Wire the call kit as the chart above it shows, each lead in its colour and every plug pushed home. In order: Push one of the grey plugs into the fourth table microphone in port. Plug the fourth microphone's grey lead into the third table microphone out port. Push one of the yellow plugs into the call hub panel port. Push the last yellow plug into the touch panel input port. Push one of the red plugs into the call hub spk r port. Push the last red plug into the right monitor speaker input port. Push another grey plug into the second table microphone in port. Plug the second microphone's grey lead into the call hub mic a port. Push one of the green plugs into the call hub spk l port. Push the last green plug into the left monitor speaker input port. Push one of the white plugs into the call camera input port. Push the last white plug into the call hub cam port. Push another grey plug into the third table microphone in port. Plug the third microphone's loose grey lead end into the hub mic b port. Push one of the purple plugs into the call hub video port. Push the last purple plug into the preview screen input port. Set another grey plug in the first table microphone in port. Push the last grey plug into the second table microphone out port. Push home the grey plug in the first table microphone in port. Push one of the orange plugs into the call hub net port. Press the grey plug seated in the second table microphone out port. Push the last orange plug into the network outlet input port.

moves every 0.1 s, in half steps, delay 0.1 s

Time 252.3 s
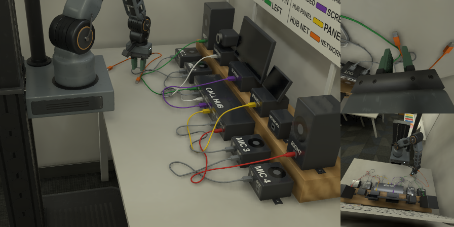C532 R479717685499600500404499527025e459591651

R502558513500492500500
R500544506
R500522500
hold
hold
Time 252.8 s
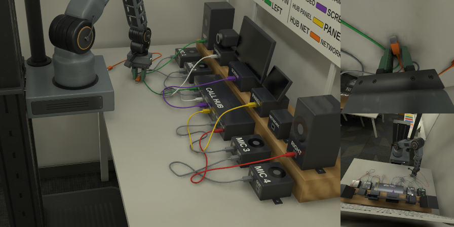C532 R479725686500600500403500524025e462598656

R500500500500500500475
hold
hold
hold
hold
hold
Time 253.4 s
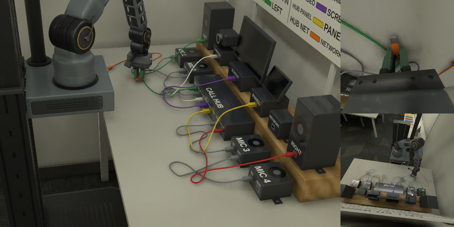C532 R479725686499600500403500524014e462598656

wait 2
R500478500
R501454499
R503434494500496500500
R505426483500488500500
R512428457497472500500
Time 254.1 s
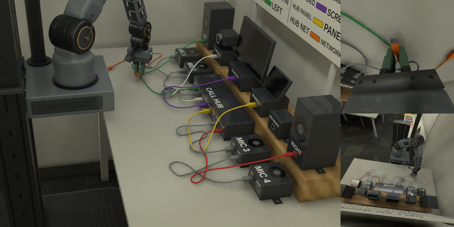C532 R480713685500600500402500521014e458589649

R521434430497456500500
R532440408497442500500
R540448396497434500500
R551468390494430500500
R562490389494428500500
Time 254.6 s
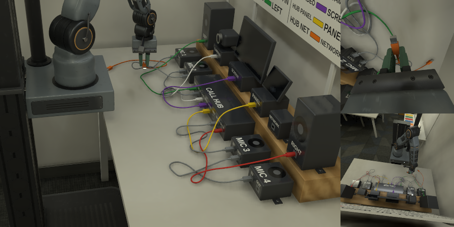C532 R489698661501600498405500470014e457577630

R571512392496428499500
R576526398497428497500
R577534400497428497500
R579534401497430497500
R580534400497430497500
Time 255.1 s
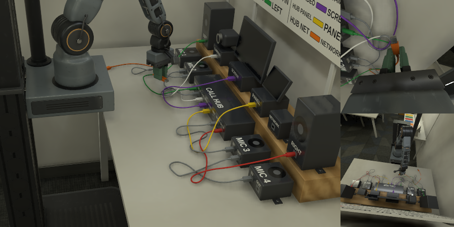C532 R508704635504600497442500419014e469580620

R579534401497430497500
R579536401498430496500
R579534401498432496500
R575532406500436497500
R566530415500442497500
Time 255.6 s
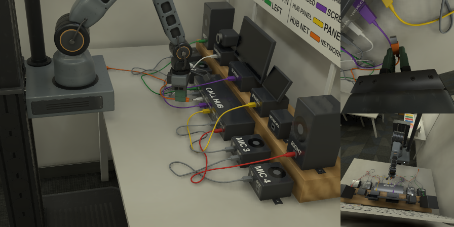C532 R528713609507600500499500400014e484589606

R551524435500454497500
R535516459500470497500
R517508481499484499500
R507504493
hold
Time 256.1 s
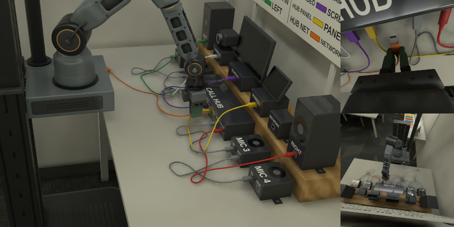C532 R536716600508600501524499403014e488594600

R500500500
hold
hold
hold
R513516504
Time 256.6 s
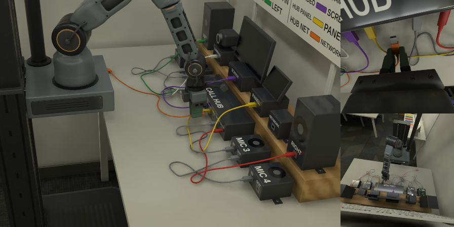C532 R536716600509600501524499403014e488594600

R526530507501500499500
R532528507
R529512507
R524502506
R519500503
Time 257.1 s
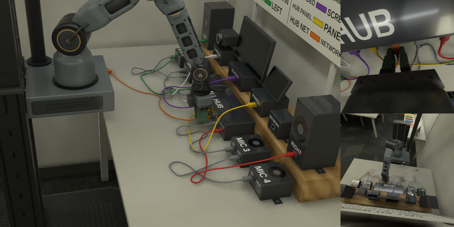C532 R542721601509600502523500403014e493600601

R511500502
hold
hold
hold
hold
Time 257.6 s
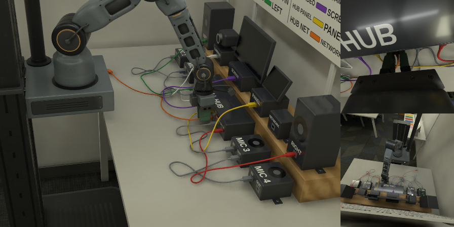C532 R543721601509600502523500403014e493600601

R513502504501500496500
R520502505503500494500
R524504506502500491500
R530504506
R529500507499500501500
R527498506496498513500
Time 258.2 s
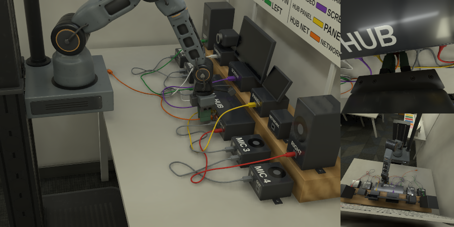C532 R545721602509600502523500403014e494601601

R521498503498500511500
R522500506499500501500
hold
hold
R516500503501500493500
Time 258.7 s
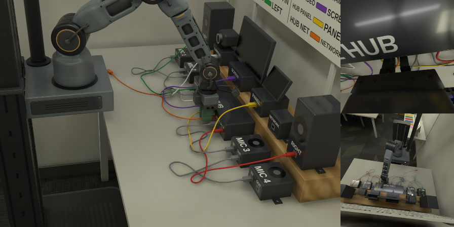C532 R545720602502600501523500403014e495602602

R509500502
R513500504501500496500
R517500505
R522504506504498487500
R523510507507498474500
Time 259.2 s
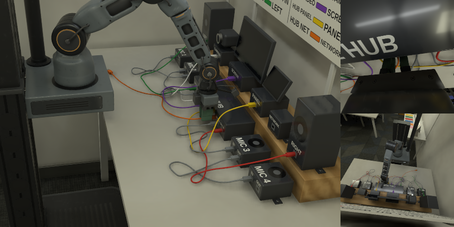C532 R545720602503600501523500403014e494602601

R524510506506500476500
R523508505502500486500
hold
hold
R510502504499500501500
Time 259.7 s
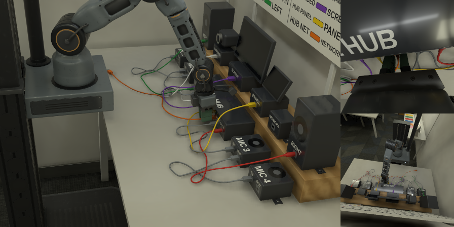C532 R545721602513599504523501403014e494601601

R501498501496500507511
R500498500497500506500
hold
hold
R500498500
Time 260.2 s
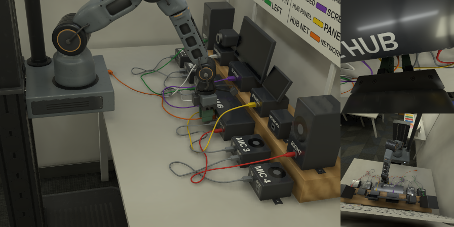C532 R545721602509600502523500403025e494601601

R496482499
R490464499500500503500
R470452497499500507500
R452450500498500511503
R450456501498500511500
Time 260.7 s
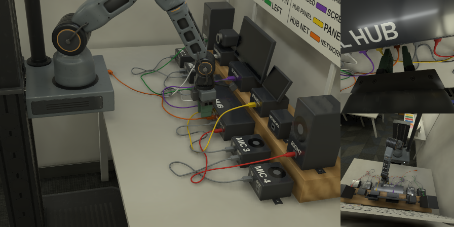C532 R539712602505600501523500403025e488593601

R462468501496500510500
R479484500
hold
hold
hold
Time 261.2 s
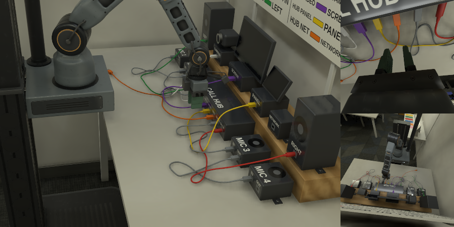C532 R534707602500600500523500403028e484589602

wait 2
R496494526500500500497
R491486554
R486478590
R483474614
R481476628
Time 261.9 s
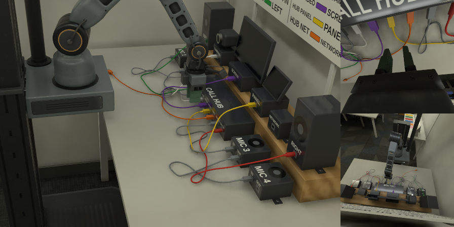C532 R532704615500600499523499403025e480587610

R478482634
R478490634
R481498637503498500500
R480508636
R480514636
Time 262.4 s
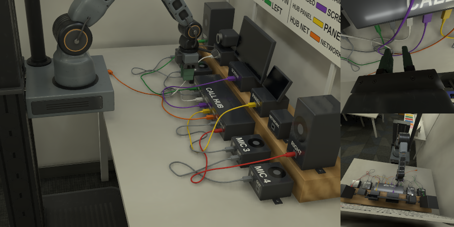C532 R526701653500600500524500403025e477588627

R478522634
R481526626
R485524600
R489518569
R495510536
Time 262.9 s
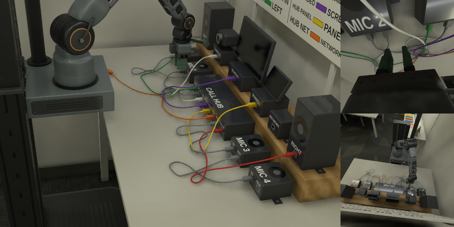C532 R521707682500600500524500403025e476597643

hold
hold
hold
hold
R507520501
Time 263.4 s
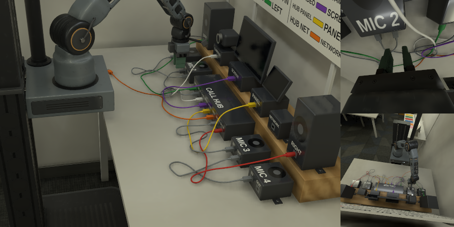C532 R521707683500600501524500403025e476598643

R511542502
R514552502
R511548502499502499500
R507542501
R504534501500500500500
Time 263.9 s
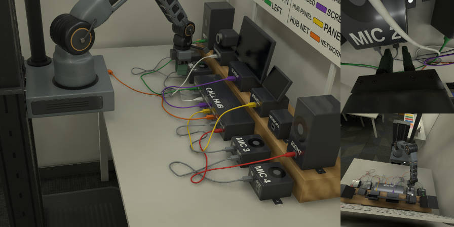C532 R524719684500600500523500403025e481606647

R503518500
R501506499
hold
R500500500500500500475
hold
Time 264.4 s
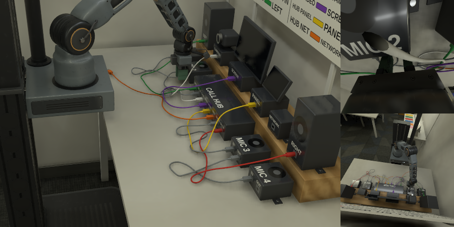C532 R524721684500600500524500403025e481608647

hold
hold
hold
hold
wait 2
R504500501500500497500
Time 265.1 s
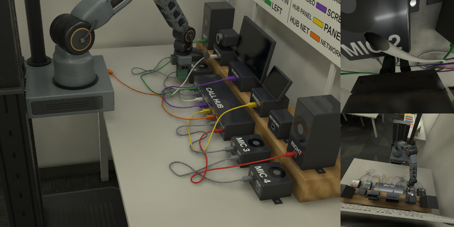C532 R524721684500600500524500403014e481608647

R509502502501500493500
R514502502502500491500
R520502505
R520498505499500504500
R522494506496500513500
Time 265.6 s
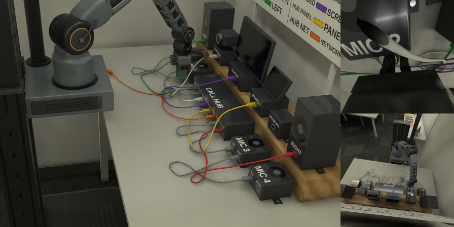C532 R524721684498600499523499403014e482609647

R520494505498500511500
hold
R523498505
hold
R523498505
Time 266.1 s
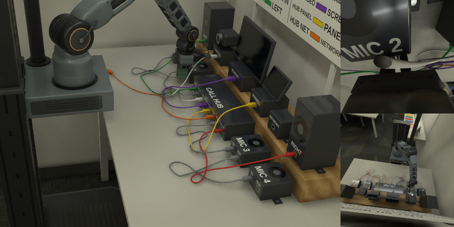C532 R524721684493600498524499403014e483611647

R520498505503500494500
R511500502504500490500
R503502500505500486511
hold
R503500500
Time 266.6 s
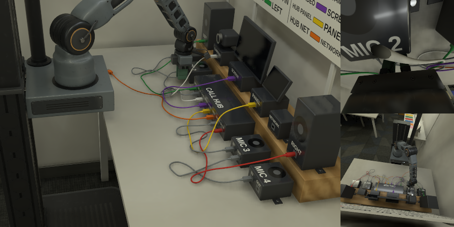C532 R525721684499600500523500403021e482608647

R501498499500500497500
R497496500
R496482502
R490464502
R469452502
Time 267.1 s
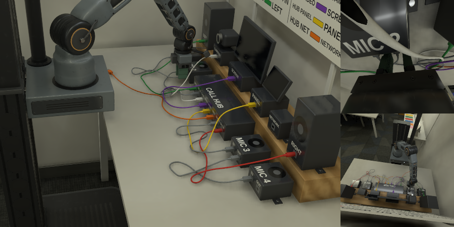C532 R523717684500600500523500403025e480605646

R448448501500500500503
R446458500
R460470499
R479484500
R493494499
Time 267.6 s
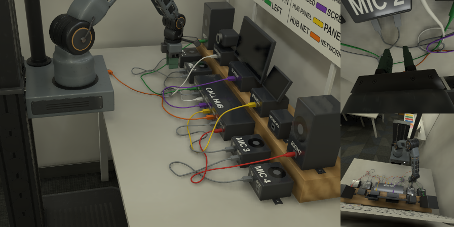C532 R513708684500600500524500403028e472595644

hold
hold
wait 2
R483500504500490500500
R462500506500476500500
R434500510500458500500
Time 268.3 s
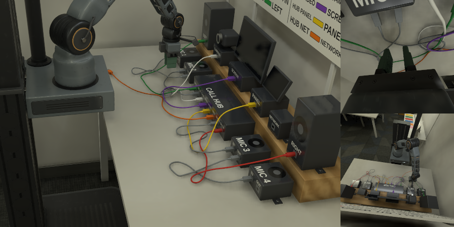C532 R509708685500600500531500405028e470594645

R413500513501444501500
R392502515501432501500
R382502517500426500500
R376502518500422500500
R375500516499422501500
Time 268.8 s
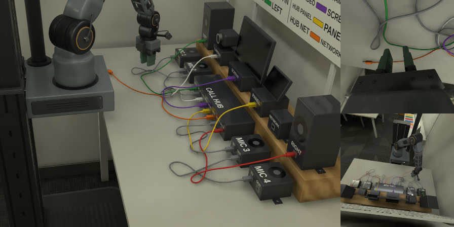C532 R481708689500600500580500440028e457588648

R375500516499422501500
R378502516501422501500
R376502518501422501500
R376502518499422501500
R378502519499422501500
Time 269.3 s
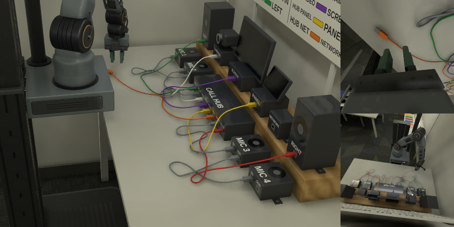C532 R449709693501600500600499506028e440585652

R379502517500424503500
R388502517501430501500
R400502515500438500500
R425502511499454501500
R452500508500470503500
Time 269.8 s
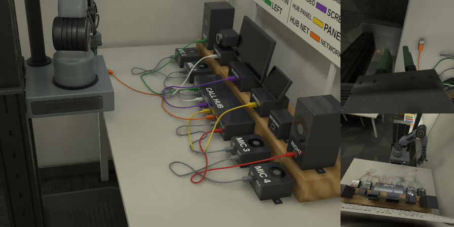C532 R421709697500600500578500563028e425586654

R476500505501484501500
hold
hold
hold
hold
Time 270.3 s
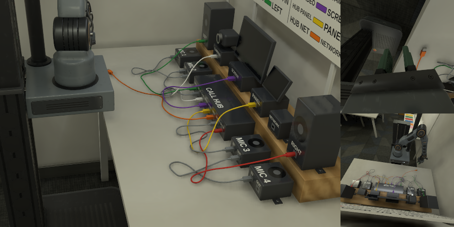C532 R419709697500600500575500566028e423586654

B501500499
B506500489
B515500472
B524499454
R506500500 B527499447
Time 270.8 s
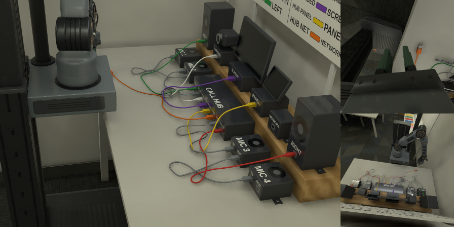C532 R431709698500600500579500561028e432586655

B524499454
B515499472
hold
R494500500
hold
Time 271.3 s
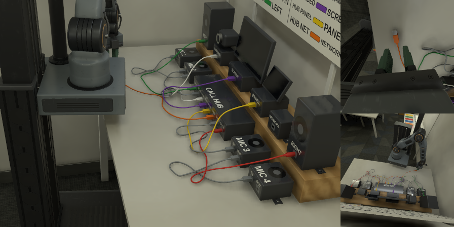C532 R447709697500600500585500553028e444586654

R500500500
hold
hold
R504518496500500500497
R509538490
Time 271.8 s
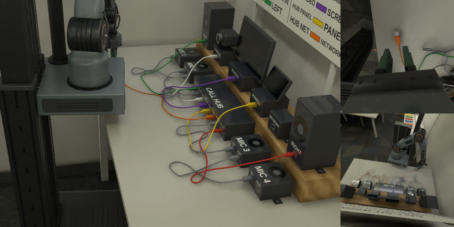C532 R447710697500600500585500553028e444587655

R511556488
R508562491
R504556496
R501540499
R500520500
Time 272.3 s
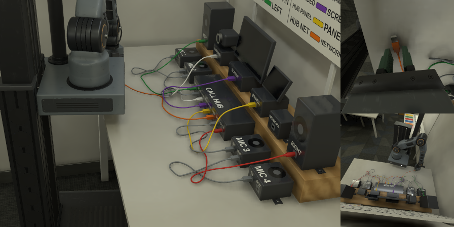C532 R448725695500600500585500553025e446596663

R501506499
hold
R500500500500500500475
R500500500
hold
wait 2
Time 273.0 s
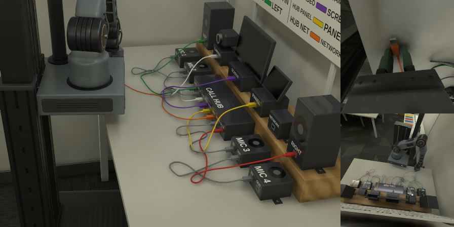C532 R449725695500600500585500553014e446597664

hold
hold
hold
R500478500
R501454499
R507436495
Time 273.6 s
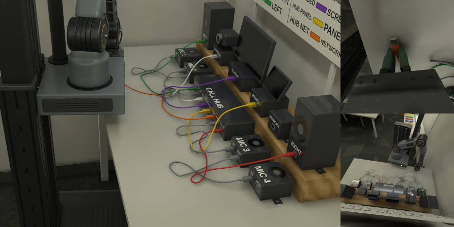C532 R449722695500600500585500553014e446593661

R516434488500504500500
R542450468500514500500
R568472446500522500500
R588484429499528501500
R597484423500532500500
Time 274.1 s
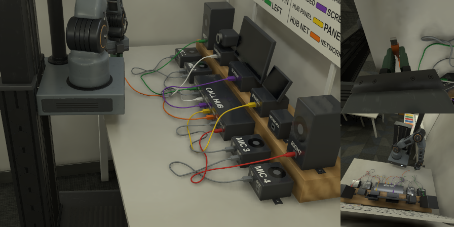C532 R459710687500600501590500544014e453583649

R602482420500534500500
R603484418500534500500
R603484418499534499500
R603484418499534499500
R603484418499534499500
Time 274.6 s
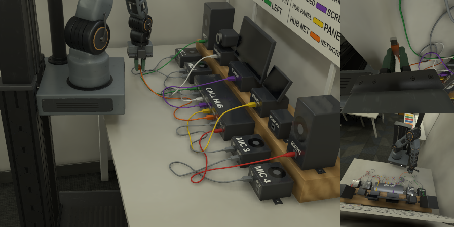C532 R488705664499600501599501512014e467579635

R605484417499532499500
R603484418499532499500
R603484418499534499500
R602484417499534499500
R602486414499534499500
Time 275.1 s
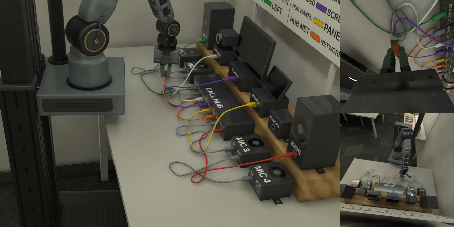C532 R515701643500600501598501482014e477578621

R597488410499536499500
R593488406499536499500
R589488402499538499500
R584490398499538499500
R580494394499540499500
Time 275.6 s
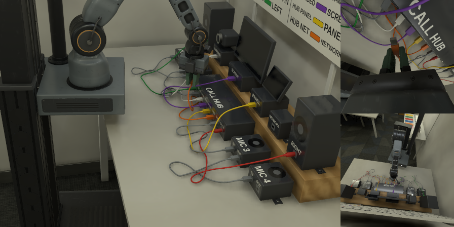C532 R536698621500600501589500454014e487581609

R575494390499540499500
R574494386500540500500
R571496386500540500500
R571496386499542499500
R568496386499542499500
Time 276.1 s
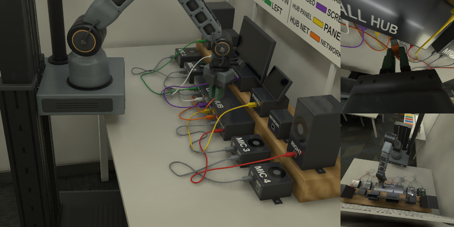C532 R555696592500600502567501425014e495589595

R569496385499540499500
R567496388499540499500
R565496392499540499500
R561496399499536499500
R548496420499528499500
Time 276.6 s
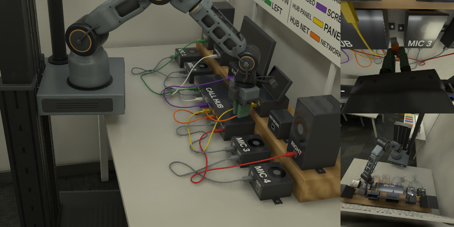C532 R574695561501600501533501405014e504602582

R533498446499520499500
R516498474
hold
R501500501500500500500
hold
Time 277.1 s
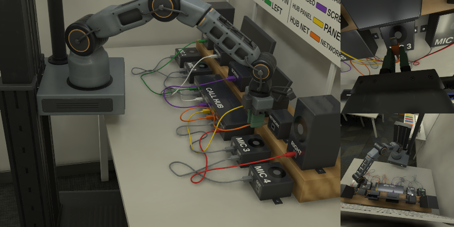C532 R579694553502600500524500403014e506608578

hold
R500500500
hold
hold
hold
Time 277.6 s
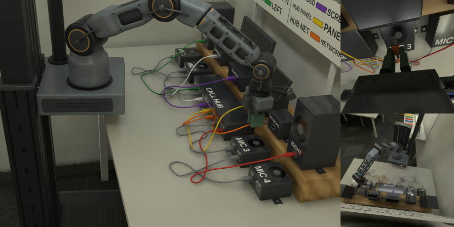C532 R579694553502600500524500403014e506608578

hold
R513516504
R526528504
R532526507
R529510504
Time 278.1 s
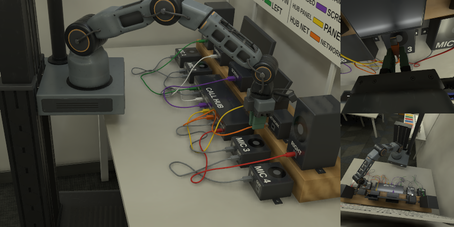C532 R583699554501600501524500403014e509614578

R523500505
R517500505
R510500504
hold
R506500503
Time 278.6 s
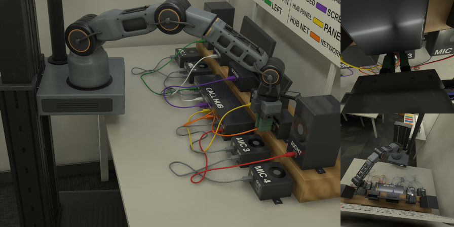C532 R586699555501600500524500403014e511618579

hold
hold
R511500502500500497500
R519502503501500493500
R523504505502500491500
R524504506
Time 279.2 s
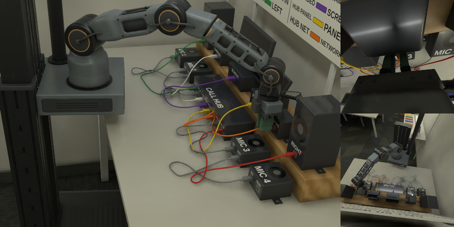C532 R587699555503600501524501403014e511619579

R526500504497500503500
R524496506495500512500
R520496505495500512500
hold
hold
